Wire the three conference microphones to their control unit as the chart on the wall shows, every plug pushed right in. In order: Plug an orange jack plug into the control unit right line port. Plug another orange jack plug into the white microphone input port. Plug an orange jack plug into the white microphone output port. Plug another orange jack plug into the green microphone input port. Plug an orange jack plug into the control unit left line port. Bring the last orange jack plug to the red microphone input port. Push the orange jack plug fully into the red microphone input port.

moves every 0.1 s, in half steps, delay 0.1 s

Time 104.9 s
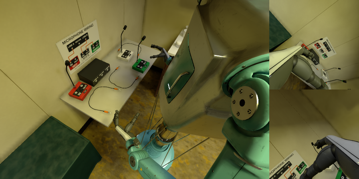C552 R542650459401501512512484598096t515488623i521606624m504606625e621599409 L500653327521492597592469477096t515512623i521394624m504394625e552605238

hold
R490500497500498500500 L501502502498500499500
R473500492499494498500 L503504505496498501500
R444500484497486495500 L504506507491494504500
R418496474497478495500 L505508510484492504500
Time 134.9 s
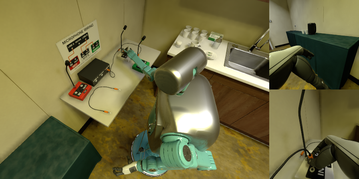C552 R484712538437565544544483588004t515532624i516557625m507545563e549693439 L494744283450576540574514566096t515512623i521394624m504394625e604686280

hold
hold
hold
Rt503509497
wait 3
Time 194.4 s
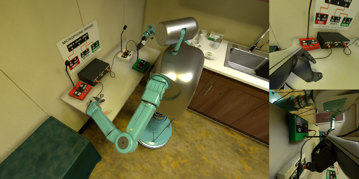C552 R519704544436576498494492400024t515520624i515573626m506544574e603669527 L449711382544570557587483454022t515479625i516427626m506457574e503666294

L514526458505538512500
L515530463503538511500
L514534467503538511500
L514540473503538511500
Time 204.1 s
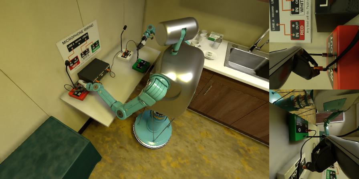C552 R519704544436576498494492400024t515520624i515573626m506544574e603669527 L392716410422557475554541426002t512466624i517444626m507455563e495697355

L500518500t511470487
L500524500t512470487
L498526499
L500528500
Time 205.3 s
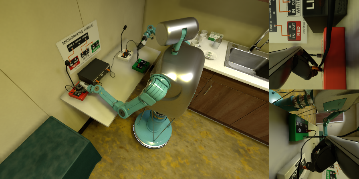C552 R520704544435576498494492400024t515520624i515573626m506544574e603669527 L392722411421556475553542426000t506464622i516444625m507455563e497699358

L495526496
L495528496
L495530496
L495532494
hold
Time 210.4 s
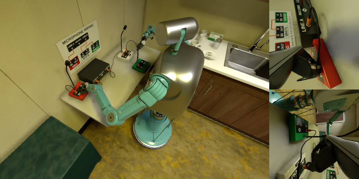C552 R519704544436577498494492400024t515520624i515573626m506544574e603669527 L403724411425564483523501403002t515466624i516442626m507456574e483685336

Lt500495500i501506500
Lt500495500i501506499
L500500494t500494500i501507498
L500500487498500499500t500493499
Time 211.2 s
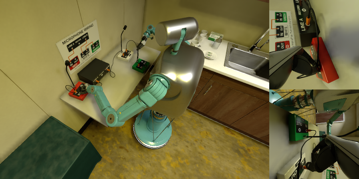C552 R519704544436576498494492400024t515520624i515573626m506544574e603669527 L403724407425564482523500403000t515462625i516447626m507456573e483684332

L500498487m500500497
L502500494m500500497
Lm500500497
Lm500500497
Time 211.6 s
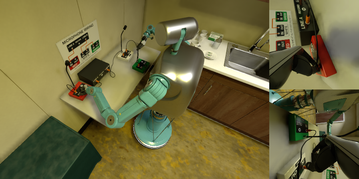C552 R519704544436577498494492400024t515520624i515573626m506544574e603669527 L403724405425564483523500403000t515461625i516447626m507456569e483683331

Lm500500497
L502498501m500500497
L500492500i503517494m500500497
L498484501
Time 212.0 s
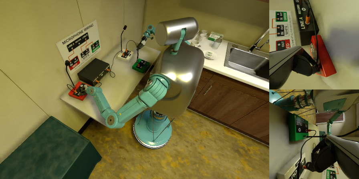C552 R519704544436577498494492400024t515520624i515573626m506544574e603669527 L403723405425564482523500403000t515461625i516447626m507456565e483683331

L496478501m500499498
L494478500
L493478502
L495482503
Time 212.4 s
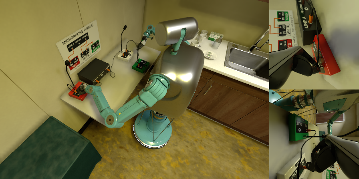C552 R519704544436577498494492400024t515520624i515573626m506544574e603669527 L402719405425564482523500403000t516462625i518448626m507455563e482681331

L496488501
L498492499
hold
hold
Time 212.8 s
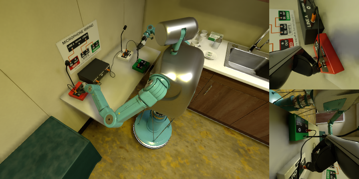C552 R519704544436577498494492400024t515520624i515573626m506544574e603669527 L401717405426564482523500403000t516462625i518448626m507455563e481680331

hold
L503504505t500486495i501513495m500500501
L504510509t499497498i499501499m500501505
L505518512t499508499i497488500m500502510
L505522512t499511499m500500508
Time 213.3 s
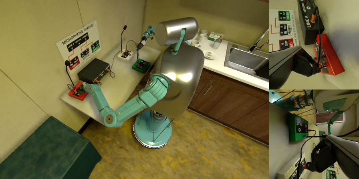C552 R519704544436576498494492400024t515520624i515573626m506544574e603669527 L401718407425564483523500403000t516464625i518449626m507456566e482682332

L507520512t499512500i498481499m500500506
L507512512t500507500i499489499
Lt500502500i500495500
L503498503
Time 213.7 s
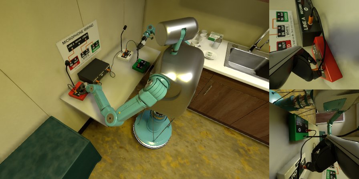C552 R519704544436577498494492400024t515520624i515573626m506544574e603669527 L402722409425564482523500403016t515475624i515431625m507456574e482683335

L502484501501502498500
L500466500501506496500
L492444498502510492500
L484430497501514488500
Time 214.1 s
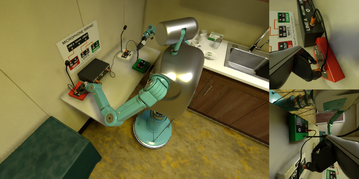C552 R519704544436576498494492400024t515520624i515573626m506544574e603669527 L403717409426566485520500402016t515475624i516431626m507456574e480679332

L471426498500518485500
L459430496500520485500
L447446495502520486500
L440462497501518488500
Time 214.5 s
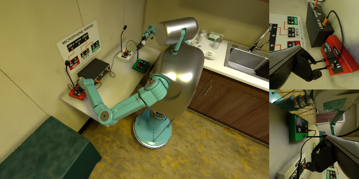C552 R519704544436576498494492400024t515520624i515573626m506544574e603669527 L396703409431573494507499400016t515475624i516431626m507456574e472667332

L444478500503512490500
L456492502502508494500
L475498501
hold
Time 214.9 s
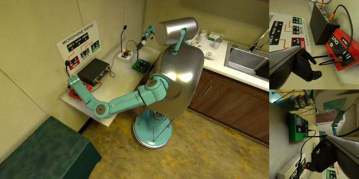C552 R519704544436577498494492400024t515520624i515573626m506544574e603669527 L386699409436577501499500400016t515475624i516431626m507456574e468662338

L500500500500500500500
hold
hold
L505508506
L511516514
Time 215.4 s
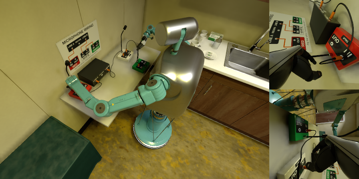C552 R519704544436577498494492400024t515520624i515573626m506544574e603669527 L385699409436577501499500400016t515475624i516431626m507456574e468662339

L509528511
L503534503
L497536497
L492532498
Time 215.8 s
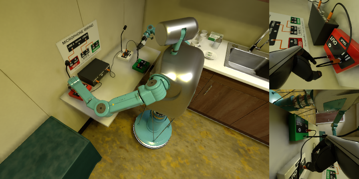C552 R519704544436577498494492400024t515520624i515573626m506544574e603669527 L387705411436577501499500400016t515475624i516431626m507456574e469665340

L483522493500492500500
L474510488500484500500e496494513
L469502476500476500500e496490507
L474500467500470500500
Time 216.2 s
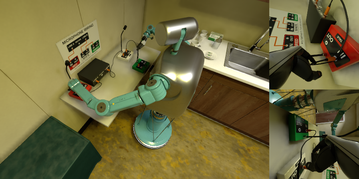C552 R519704544436577498494492400024t515520624i515573626m506544574e603669527 L382709408436577496506500400016t515475624i516431626m507456574e468665342

L491502460500464500500
L506502458500462500500
L521500458500462500500
L530500463500462500500
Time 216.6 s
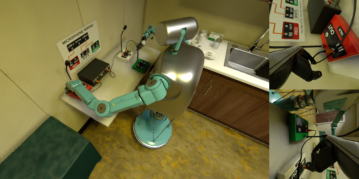C552 R519704544436576498494492400024t515520624i515573626m506544574e603669527 L383709398440577478534500406016t515475624i516431626m507456574e470667337

L536498471500462500500i499501500
L537500480500462500500
L534500489500462500500
L530500496500466500500
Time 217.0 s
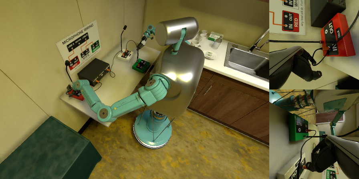C552 R519704544436576498494492400024t515520624i515573626m506544574e603669527 L389709393447577464556500417016t515475624i515431626m507456574e474671335

L518498501500480500500i500501499
L508500500
L501500498498498499500
L500502500
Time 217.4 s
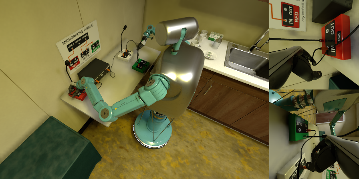C552 R519704544436577498494492400024t515520624i515573626m506544574e603669527 L393709393452577458566500425016t515475624i515432625m507456574e474673336

hold
hold
L509502496500496500500
L520506495500492500500i500500501
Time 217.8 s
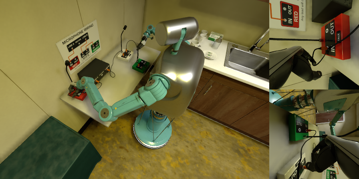C552 R519704544436577498494492400024t515520624i515573626m506544574e603669527 L393709393452577457566500425016t515475624i515432625m507456574e474673337

L529508494500488500500
L532508497500484500500
L530508498500484500500
L525506499500488500500i501502500
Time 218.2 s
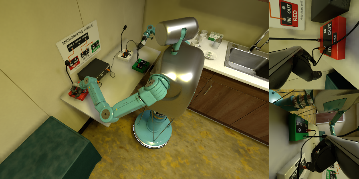C552 R519704544436577498494492400024t515520624i515573626m506544574e603669527 L399711392456577453573500432016t515475624i515430626m507456574e476676337

L515502498
L507500498500498500500i501503499
Li500503499
Li500503499
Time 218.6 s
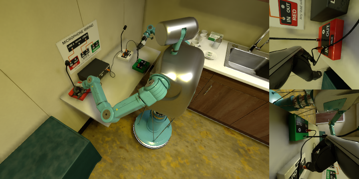C552 R519704544436577498494492400024t515520624i515573626m506544574e603669527 L402711392458577451576500435016t515475624i515432625m507456574e476677337

hold
L498496499500502500500t500505500i500497500
L493488502499506502500i500496500
L492476506499514504500i500496500
L494466513496524505500t500501500i500498500
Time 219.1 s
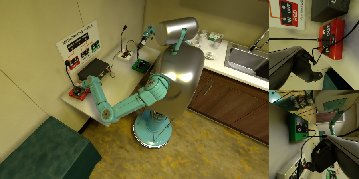C552 R519704544436577498494492400024t515520624i515573626m506544574e603669527 L401709392455576453573501431022t515479624i515428625m507456574e476675336

L501462519496532505500i500498500e491476474
L509466526498536508500
L520480533498538508500
L526498541496538507500i499501500
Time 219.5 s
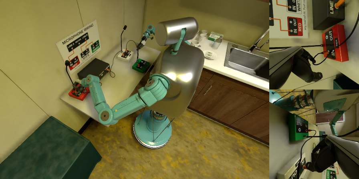C552 R519704544436576498494492400024t515520624i515573626m506544574e603669527 L402702398441572464553502416024t515479624i515425625m507456574e475672331

L523520544496538507500
L515540542498538508500i500502500
L508550531498536508500
L500550521496536507500
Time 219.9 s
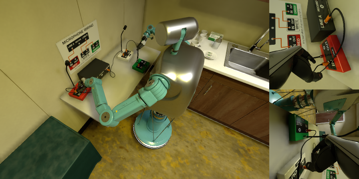C552 R519704544436577498494492400024t515520624i515573626m506544574e603669527 L404709407429568480529501404023t515479624i515427625m507456574e476673329

L497544512496532507500
L495530503498526506500
L498518499499518504500
hold
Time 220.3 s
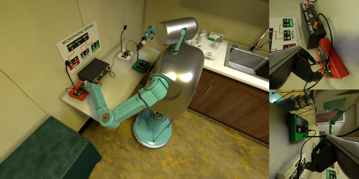C552 R519704544436577498494492400024t515520624i515573626m506544574e603669527 L404715409424564492510500400023t515479624i515427625m507456574e477672327

hold
hold
L480510503501492498500
L462518508501484498500
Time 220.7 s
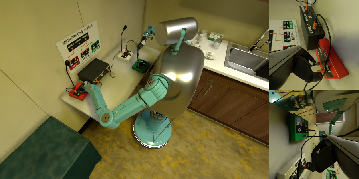C552 R519704544436576498494492400024t515520624i515573626m506544574e603669527 L402716409424564491511500401023t515479624i515427625m507456574e477673328

L455520510500482500500
L457516506500482500500
L465510500499488502500
L475504499
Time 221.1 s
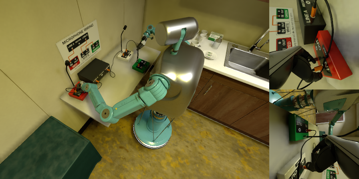C552 R519704544436577498494492400024t515520624i515573626m506544574e603669527 L393720410425564482523500403023t515479624i515427625m507456574e475675337

hold
hold
L500500500
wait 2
Lt500495500i500505500
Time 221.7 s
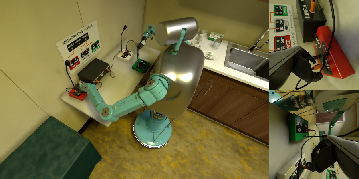C552 R519704544436577498494492400024t515520624i515573626m506544574e603669527 L392720410425564482523500403023t515479624i515427625m507456574e475675338

hold
Lt500495500i500505500
Lt500496500i500505500
Lt500496500i500505500
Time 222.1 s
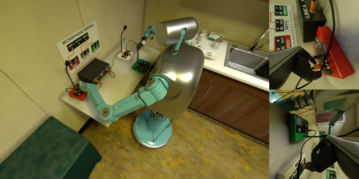C552 R519704544436577498494492400024t515520624i515573626m506544574e603669527 L392720410425564482523500403014t515474624i515433625m507456574e475675338

Lt500496500i500505500
Lt500496500i500505500
Lt500496500i501505500
Lt500496500i501506500
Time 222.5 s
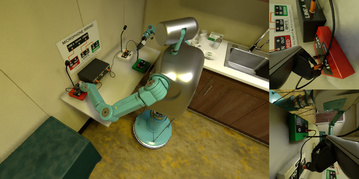C552 R519704544436577498494492400024t515520624i515573626m506544574e603669527 L392720410425564482523500403006t515468624i516439626m507456574e475675338

Lt500496500i500501500
Lt500496500
Lt500495498i501508497
Lt501484494i503521492m500500498
Lt503474488i506530486m500500497
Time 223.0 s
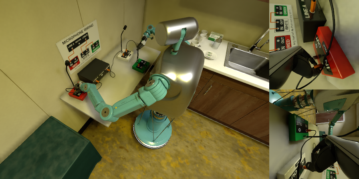C552 R519704544436577498494492400024t515520624i515573626m506544574e603669527 L392720410425564482523500403002t516465624i516441625m507456573e475675338

Lt503472487i506531485m500500497
Lm500500497
Lm500500497
Lm500500497
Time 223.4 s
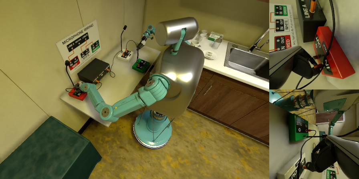C552 R519704544436577498494492400024t515520624i515573626m506544574e603669527 L392720410425564482523500403001t516465624i516442625m507456569e475675338

Lm500500497
hold
Lm500500497
hold
Lm500500497
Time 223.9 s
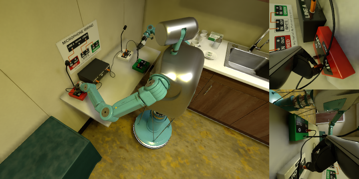C552 R519704544436577498494492400024t515520624i515573626m506544574e603669527 L392720410425564483523500403001t516465624i516442625m507456566e475675338

hold
hold
L500504500
L500508500
L501512498
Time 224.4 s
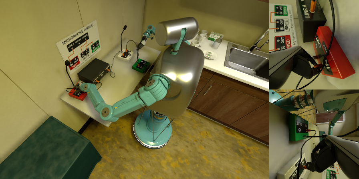C552 R519704544436576498494492400024t515520624i515573626m506544574e603669527 L392720410425564483523500403001t516465624i516442625m507456563e475676338

L501518498501500498500
L501522498
L501526498
L501524498
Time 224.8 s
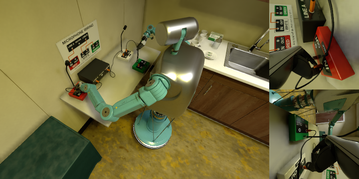C552 R519704544436576498494492400024t515520624i515573626m506544574e603669527 L392721410425564483523501403001t514465623i516442625m507456563e475676339

L501524498
hold
hold
L501516496t503479492i504523490m500499499
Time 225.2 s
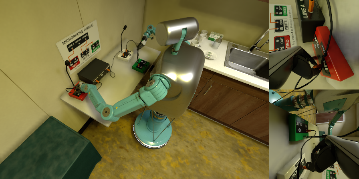C552 R520704544436576498494492400024t515520624i515573626m506544574e603669527 L392722410425563483523501403001t513465623i516442625m507456563e476677339

L501510496t501492498i501508498m500499500
L501506498t500501500i499500500m500501500
L501502498t500501500i499499500m500501501
L501500498t500502500i500499500
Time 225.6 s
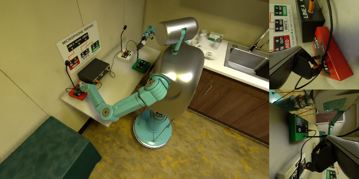C552 R519704544436576498494492400024t515520624i515573626m506544574e603669527 L392722410425564483523500403004t513467624i515440626m507456563e475676339

L501498498t501502500i500499499
L502496501t501506500i500495499m500500501
L508494502t501511500i500488499m500500504
L517488505t501510501i500487500
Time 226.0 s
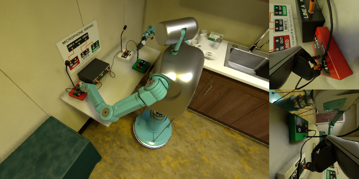C552 R519704544436576498494492400024t515520624i515573626m506544574e603669527 L393721410426564483523500403012t514472624i515434625m507456565e475676338

L526484505i500493500m499501507
L527480506m499500506
L527482506m499500505
L518490503
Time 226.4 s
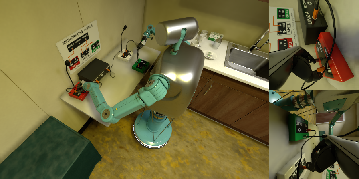C552 R519704544436576498494492400024t515520624i515573626m506544574e603669527 L398717411425564483523500403022t514479625i515426625m506457572e476676335

Lm500500502
L500500500
hold
hold
R505492504t500495500i500505500 L511488497t501506500i500495500
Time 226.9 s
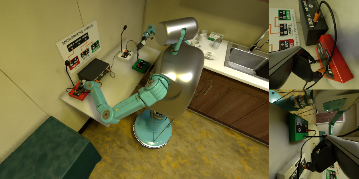C552 R519704544436577498494492400024t515520624i515573626m506544574e603669527 L399717411426564483523500403022t515479625i515426625m506457574e477676335

R512482510t500489500i500511500 L526476495t501512500i500489500
R520470516t500484500i500516500 L544460492t500516500i499485500
R525460522 L557450490t500513500i500488500e503482461
R530452525 L568440487
